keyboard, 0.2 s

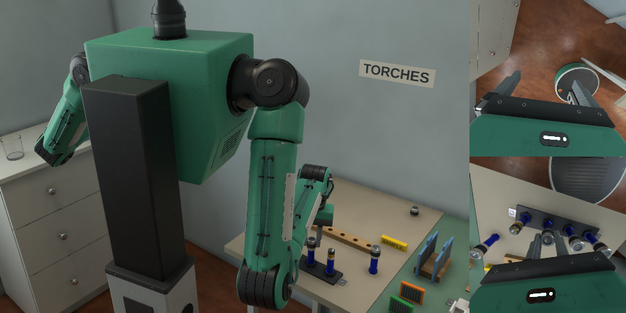R 193 787 1033, 1 100 0, -97 1 26, 26. L -392 669 1565, 0 100 0, 89 0 -45, 110. Base. Camera 1661, -2 44 90, 100 4 0

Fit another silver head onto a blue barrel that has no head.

R> s1 q12 z10
